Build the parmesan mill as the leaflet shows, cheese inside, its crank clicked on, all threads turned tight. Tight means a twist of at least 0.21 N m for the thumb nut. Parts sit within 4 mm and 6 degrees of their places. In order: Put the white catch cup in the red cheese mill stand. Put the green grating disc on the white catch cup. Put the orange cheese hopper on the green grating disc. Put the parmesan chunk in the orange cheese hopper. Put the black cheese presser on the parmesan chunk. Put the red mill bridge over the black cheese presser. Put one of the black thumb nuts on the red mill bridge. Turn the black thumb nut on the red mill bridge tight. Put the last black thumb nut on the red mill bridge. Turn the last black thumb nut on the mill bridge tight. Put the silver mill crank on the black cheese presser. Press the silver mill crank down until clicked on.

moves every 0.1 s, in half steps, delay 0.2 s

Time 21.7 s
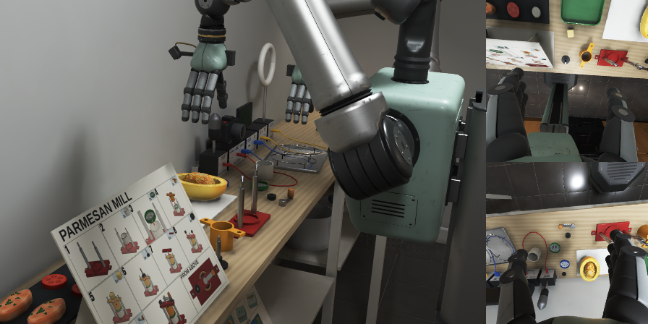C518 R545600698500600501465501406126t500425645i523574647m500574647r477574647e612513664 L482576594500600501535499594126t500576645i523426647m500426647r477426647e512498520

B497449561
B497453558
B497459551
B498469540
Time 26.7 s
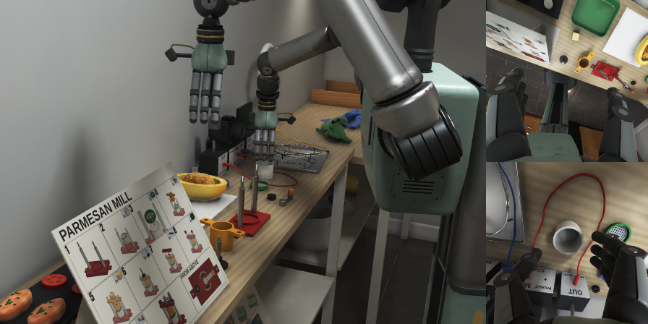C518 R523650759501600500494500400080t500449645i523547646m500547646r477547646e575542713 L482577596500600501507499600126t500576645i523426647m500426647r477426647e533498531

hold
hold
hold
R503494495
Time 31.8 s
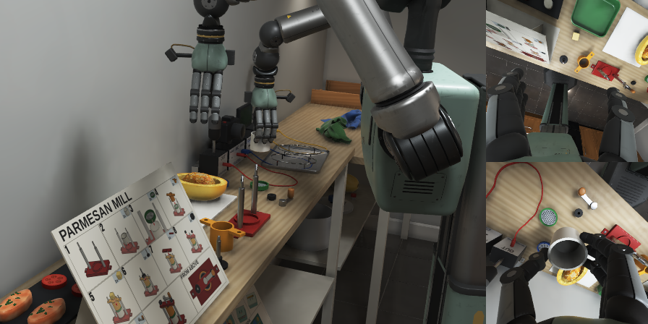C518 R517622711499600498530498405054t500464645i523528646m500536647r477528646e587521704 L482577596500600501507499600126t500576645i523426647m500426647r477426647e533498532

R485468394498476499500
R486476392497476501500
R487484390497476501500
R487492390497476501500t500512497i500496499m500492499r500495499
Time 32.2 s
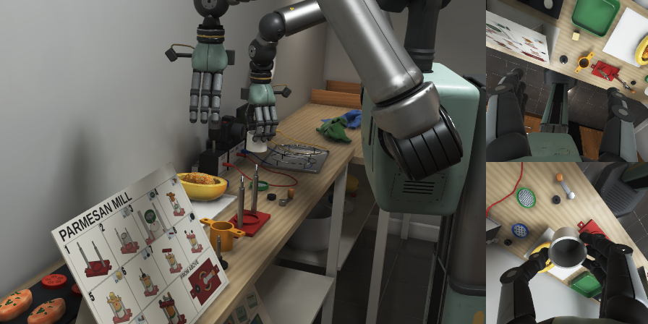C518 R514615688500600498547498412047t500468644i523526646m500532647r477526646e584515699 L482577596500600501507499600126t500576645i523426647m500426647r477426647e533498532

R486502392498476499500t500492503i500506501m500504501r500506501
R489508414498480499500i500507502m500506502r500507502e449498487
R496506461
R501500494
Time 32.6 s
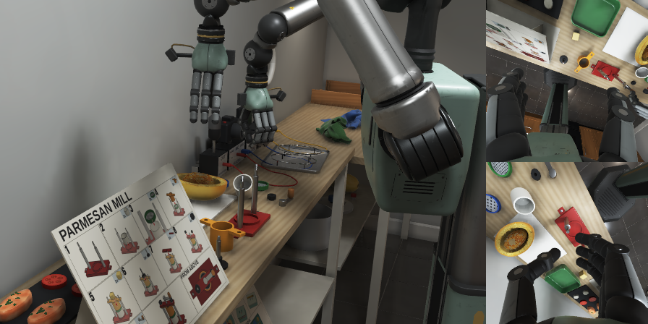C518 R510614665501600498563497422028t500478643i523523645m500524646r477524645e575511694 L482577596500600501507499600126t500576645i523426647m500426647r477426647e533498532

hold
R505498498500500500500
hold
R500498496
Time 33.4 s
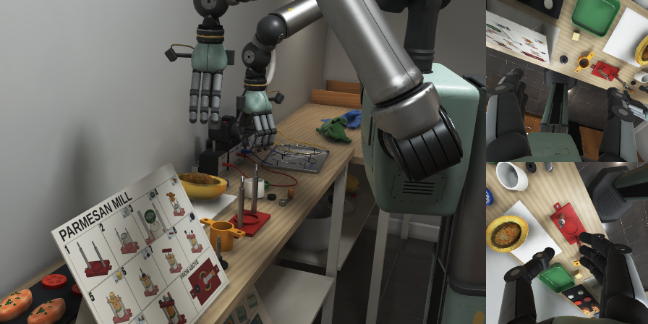C518 R510615662501600497564497423039t500471645i523527647m500528647r477528647e572511694 L482577595500600501507499600126t500576645i523426647m500426647r477426647e533498532

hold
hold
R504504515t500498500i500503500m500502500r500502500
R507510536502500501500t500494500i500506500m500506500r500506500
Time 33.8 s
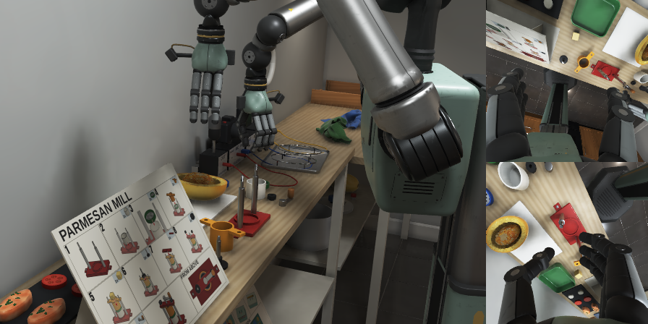C518 R510615663501600497564497423039t500471645i523527647m500528647r477528647e572511694 L482577596500600501507499600126t500576645i523426647m500426647r477426647e533498532

R509516561502498501500t500491500i500509500m500509500r500509500
R510522582t500489500i500511500m500511500r500511500
R512530587502498501500t500488500i500512500m500512500r500511500
R511536585t500487500i500512500m500512500r500512500
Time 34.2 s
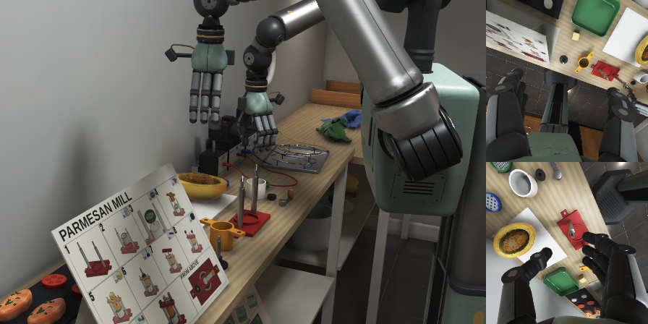C518 R511618673501600498565497424051t500465645i523534647m500534647r477534647e575514697 L482577596500600501507499600126t500576645i523426647m500426647r477426647e533498532

R509544579504500502500
R509554575504500502500
R509562570
R510566569502498501500
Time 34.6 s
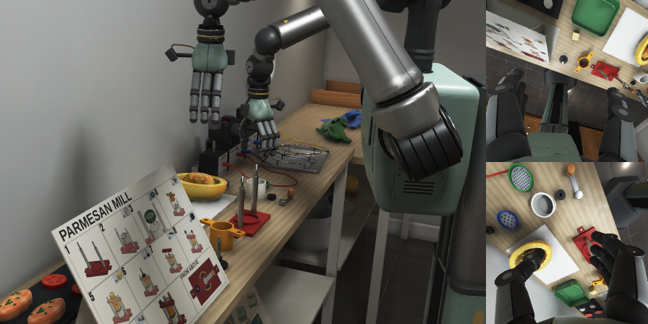C518 R513628692501600498565498424076t500453645i523546647m500546647r477547647e579521703 L482577596500600501507499600126t500576645i523426647m500426647r477426647e533498532

R510564564504498502500
R509562557
R508550539
R504538520
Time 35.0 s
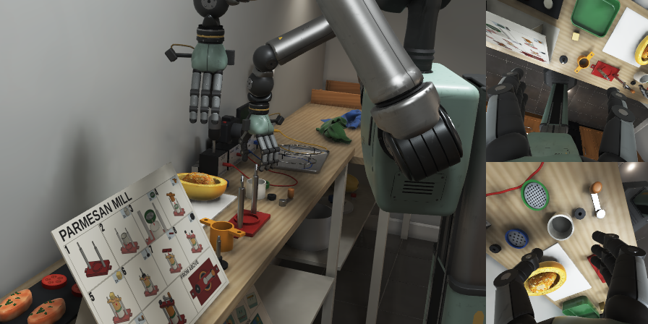C518 R515642707500600499566499425078t500451645i523547647m500547647r477548647e579529708 L482577596500600501507499600126t500576645i523426647m500426647r477426647e533498532

R504520506
hold
hold
hold
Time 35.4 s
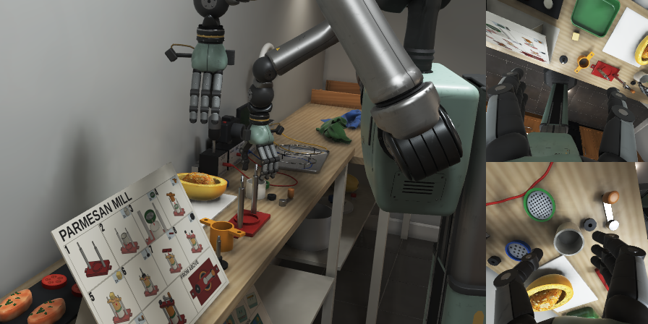C518 R516650712500600500566500425078t500451645i523547647m500547647r477548647e577535710 L482577596500600501507499600126t500576645i523426647m500426647r477426647e533498532

R503510495498500499500
R503524493
R505532494498500499500
R504534495
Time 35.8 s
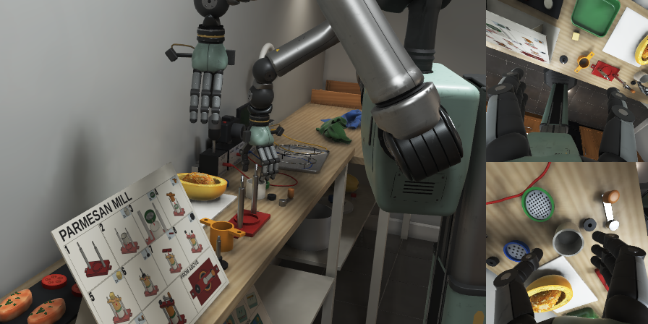C518 R516652711500600499566499425078t500451645i523547647m500547647r477548647e577535711 L482577596500600501507499600126t500576645i523426647m500426647r477426647e533498532

R503528497e481514502
R503518497500500500500e485506500
R502506496e491506500
R502500496e496504500
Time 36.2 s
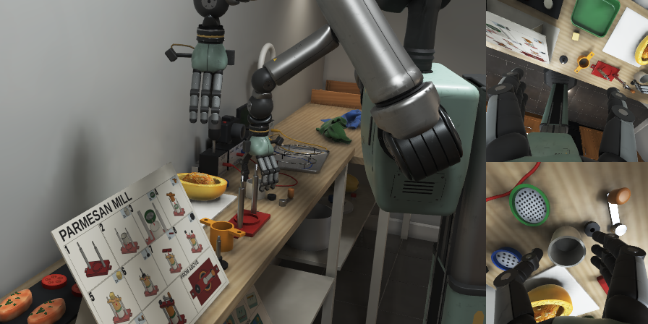C518 R516659711501600498566498425078t500451645i523547647m500547647r477548647e575539712 L482577596500600501507499600126t500576645i523426647m500426647r477426647e533498532

Re496504500
hold
Rt500503500i500499500m500499500r500499500
R503498499t500506500i500495500m500495500r500495500
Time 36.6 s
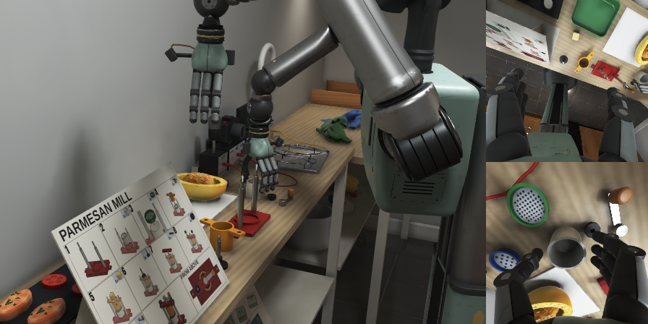C518 R516660711501600498566498425078t500451645i523547647m500547647r477548647e574540712 L482577596500600501507499600126t500576645i523426647m500426647r477426647e533498532

R503500499t500510500i500492500m500492500r500492500
Rt500511500i500489500m500489500r500490500
Rt500510500i500489500m500489500r500489500
Rt500510500i500488500m500488500r500488500
Rt500502500i500499500m500499500r500499500
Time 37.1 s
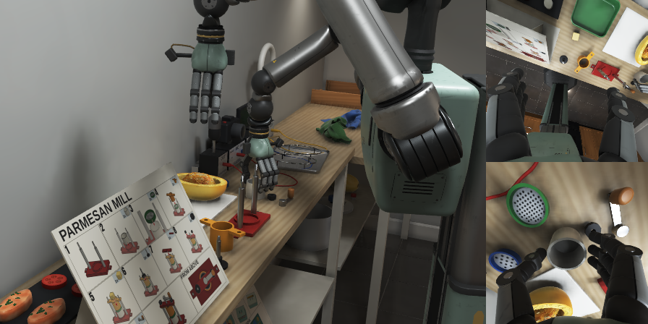C518 R516660711501600498566498425063t500459645i523540647m500540647r477541647e574540712 L482577596500600501507499600126t500576645i523426647m500426647r477426647e533498532

Rt500507499i500499499m500497499r500499499
Rt500514497i500497499m500493498r500498499
Rt500516496i500494498m500490498r500494498
Rt500514497m500488498r500495499
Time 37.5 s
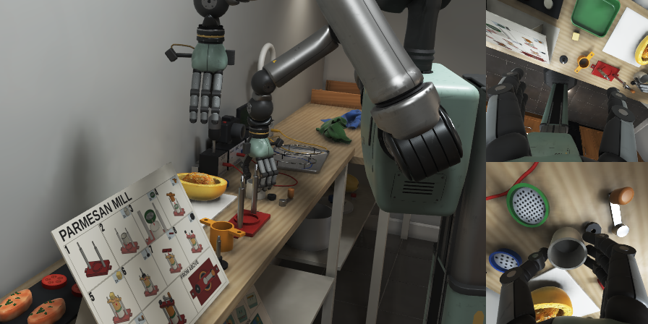C518 R516660711501600498566498425056t500463645i523533647m500537647r477534647e574540712 L482577596500600501507499600126t500576645i523426647m500426647r477426647e533498532

R501494498t500516496i500491498m500482497r500493499
R501476498i500491499
R503452497i500492499
R504430495
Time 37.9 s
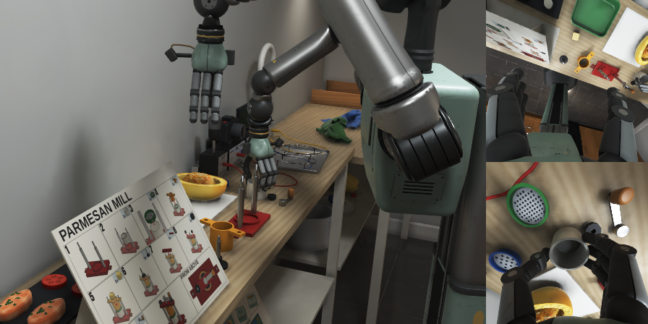C518 R516660711501600498566498425054t500467644i523531646m500538647r477530646e574540712 L482577596500600501507499600126t500576645i523426647m500426647r477426647e533498532

R502416492
R499408482
R498410466501498498500
R495412449
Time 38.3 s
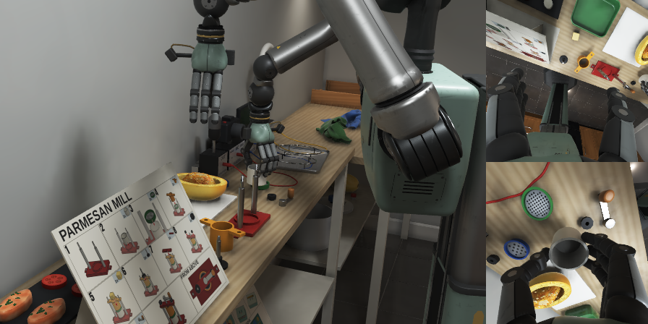C518 R516646710501600498566498425053t500467644i523530646m500538647r477530646e578532709 L482577596500600501507499600126t500576645i523426647m500426647r477426647e533498532

R494418438
R493422429
R492428421498498499500
R490444412
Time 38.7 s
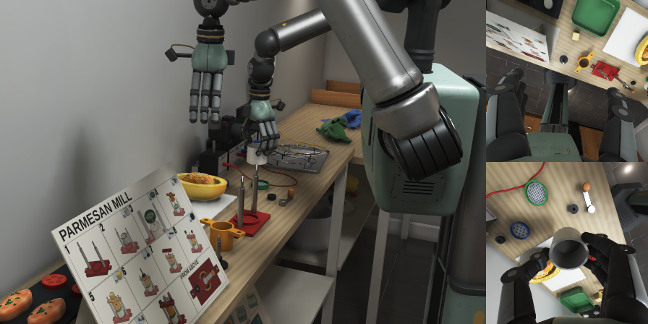C518 R514627700501600499567498426053t500467644i523530646m500538647r477530646e582522704 L482577596500600501507499600126t500576645i523426647m500426647r477426647e533498532

R488462402
R488480397501498498500
R487494395
R488510397498498499500
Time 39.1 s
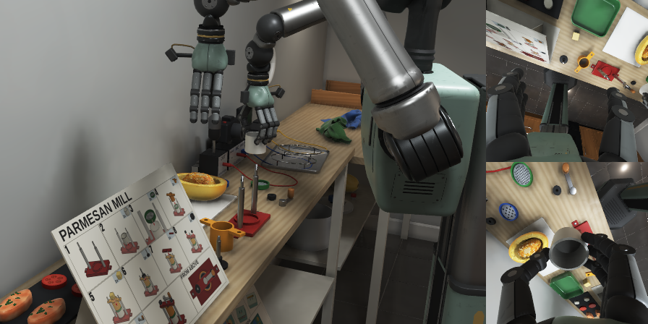C518 R512615681501600499567498426053t500467644i523530646m500538647r477530646e580515698 L482577596500600501507499600126t500576645i523426647m500426647r477426647e533498532

R491522410e440508492
R495544440e443526504
R498562471
R501562489
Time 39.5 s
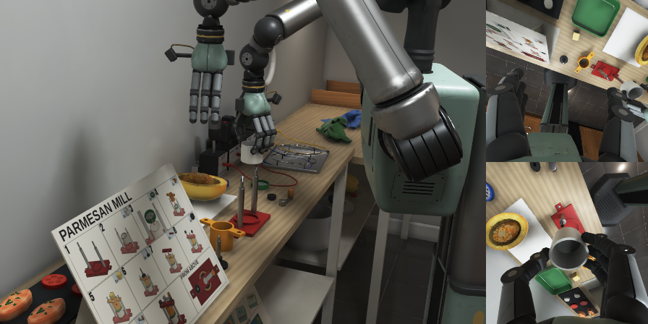C518 R509617660503600500568498427053t500467644i523530646m500537647r477530646e567512693 L482577595500600501507499600126t500576645i523426647m500426647r477426647e533498532

R502546496
R503526497
L503498495
hold
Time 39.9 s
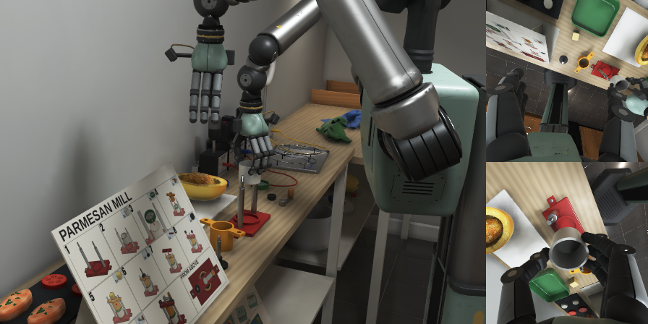C518 R508630656503600499568497427053t500467644i523530646m500537647r477530646e558517694 L482577596500600500507500600126t500576645i523426647m500426647r477426647e533498532

hold
hold
hold
R500498500
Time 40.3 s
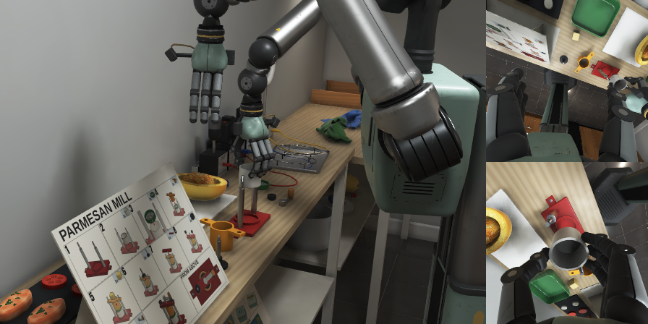C518 R509631656502600499569497427053t500467644i523530646m500537647r477530646e558518695 L482577595500600501507499600126t500576645i523426647m500426647r477426647e533498532

R498500499
hold
hold
R503496499
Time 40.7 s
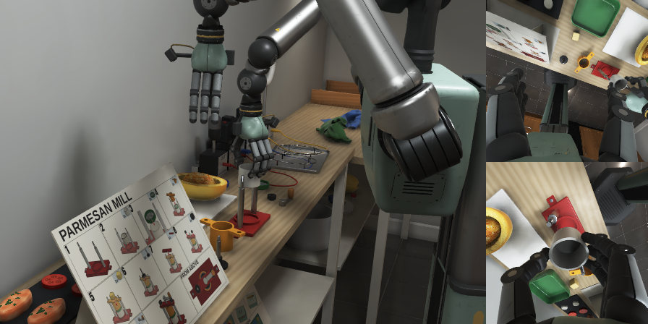C518 R508631656502600499569497427053t500467644i523530646m500537647r477530646e558518695 L482577596500600501507499600126t500576645i523426647m500426647r477426647e533498532

hold
R503506497
R503524497
R501538498
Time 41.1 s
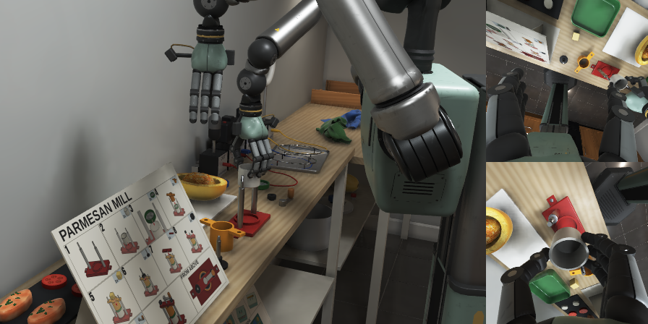C518 R508631657502600499569497427053t500467644i523530646m500537647r477530646e558518695 L482577596500600501507499600126t500576645i523426647m500426647r477426647e533498532

R501546498
R503552497498500499500
R503552497
R503548497
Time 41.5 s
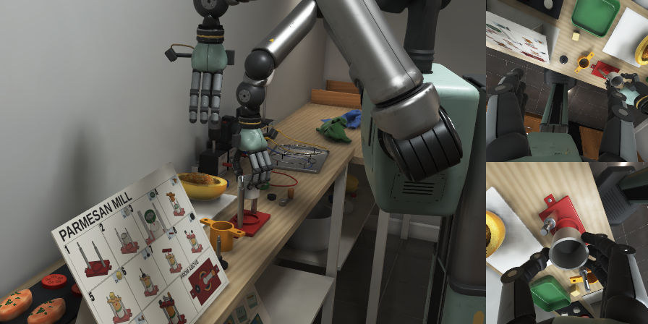C518 R508640656503600499569497427053t500467644i523530646m500537647r477530646e553521695 L482577596500600501507499600126t500576645i523426647m500426647r477426647e533498532

R503542497
R502528496
R501510498
hold
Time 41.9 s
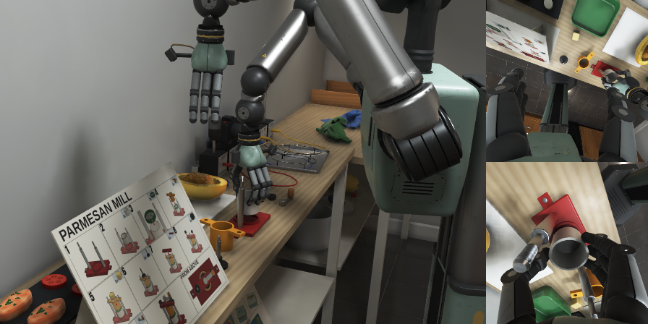C518 R508651656503600498569496427053t500467644i523530646m500537647r477530646e547527695 L482577596500600501507499600126t500576645i523426647m500426647r477426647e533498532

hold
hold
hold
R503500497
R502504496499500502500
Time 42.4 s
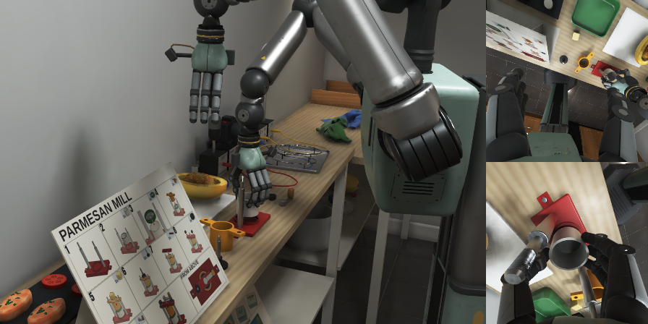C518 R508652656503600498569497427053t500467644i523530646m500537647r477530646e546528695 L482577596500600501507499600126t500576645i523426647m500426647r477426647e533498532

R502506496
R503506497
R503506499
R501506498
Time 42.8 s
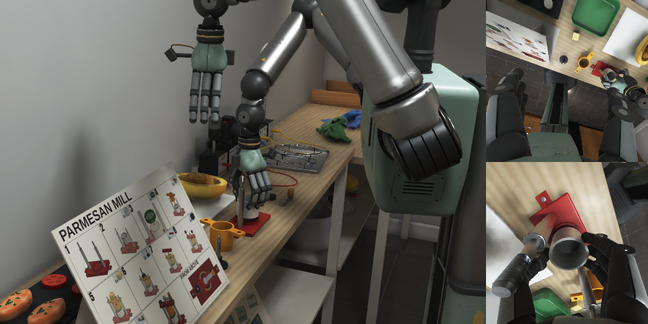C518 R508653656502600497569497427053t500467644i523530646m500537647r477530646e546529695 L482577596500600501507499600126t500576645i523426647m500426647r477426647e533498532

R501506498
R501506498
R503504499
hold
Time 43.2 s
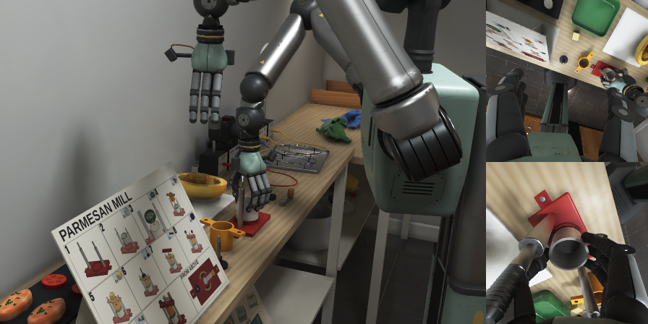C518 R508655656502600498569497427053t500467644i523530646m500537647r477530646e544530695 L482577596500600501507499600126t500576645i523426647m500426647r477426647e533498532

hold
R502498496
hold
Rt500508499i500496500m500491499r500497500
Rt500499500i500499500m500499500r500499500
Ri500501500m500501500r500501500
hold
Rt500500499i500502500m500501500r500502500
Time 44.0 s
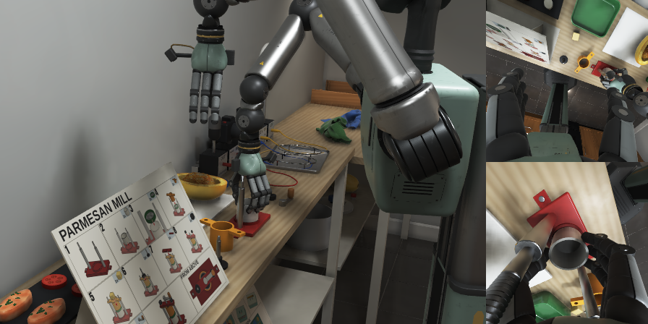C518 R508656656502600498569497427056t500465645i523531646m500538647r477530646e544530695 L482577596500600501507499600126t500576645i523426647m500426647r477426647e533498532

Rm500501500r500502500
Rt500495500i500506500m500505500r500506500
Rt500490500i500510500m500508500r500511500
Rt500490501i500511500m500508500r500511500
hold
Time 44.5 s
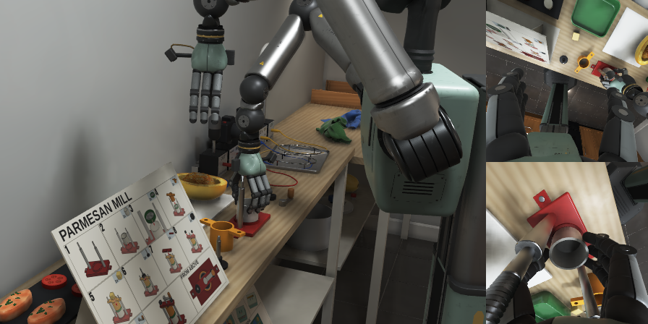C518 R508656656502600498569497427059t500463644i523533646m500540647r477533646e544530695 L482577596500600501507499600126t500576645i523426647m500426647r477426647e533498532

Rm500501499
Rt500499500m500499499
Rm500497500
hold
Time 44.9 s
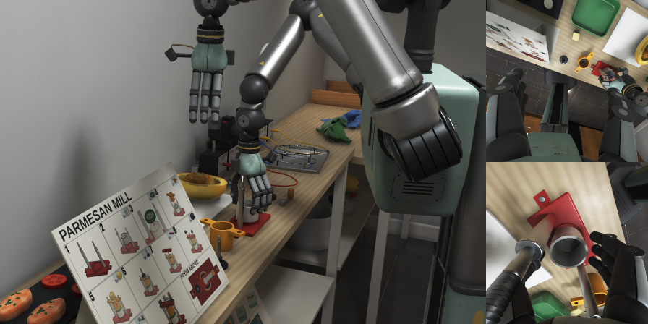C518 R508656656502600498569497427074t500454645i523544646m500546646r477543646e544530695 L482577596500600501507499600126t500576645i523426647m500426647r477426647e533498532

hold
R503476499t500496500i500504500m500502500r500504500
R503452499m500503500
R503432497
R503418497
R503412499
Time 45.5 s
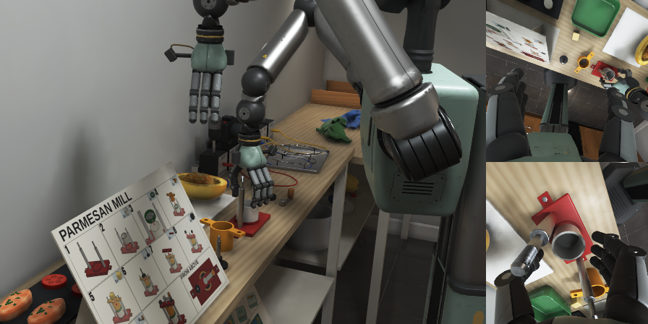C518 R508649656502600497569497427077t500452645i523547646m500547647r477546646e547527696 L481577596500600501507499600126t500576645i523426647m500426647r477426647e533498532

R503412503
R504420524
R508432550503498499500
R512456578502498501500
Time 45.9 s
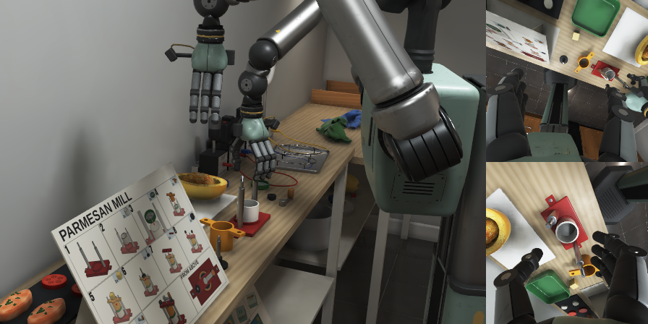C518 R509630657502600497569497427079t500451645i523548646m500548647r477547646e559519696 L482577595500600501507499600126t500576645i523426647m500426647r477426647e533498532

R515482595502498501500
R516500602502498501500
R516508604
R517518601504498500500
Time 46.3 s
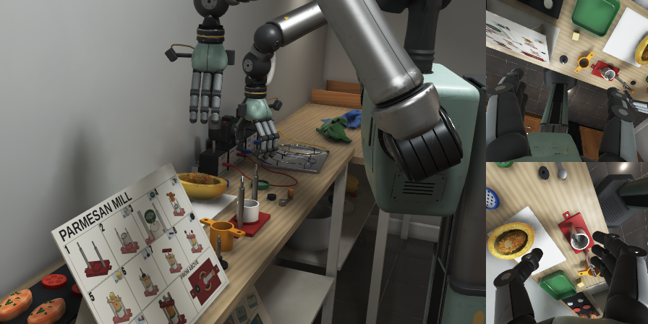C518 R511622675501600498570497428079t500451645i523548646m500548647r477547646e573519701 L482577596500600501507499600126t500576645i523426647m500426647r477426647e533498532

R516530598
R515540595504498502500
R516548593
R517550592502498501500
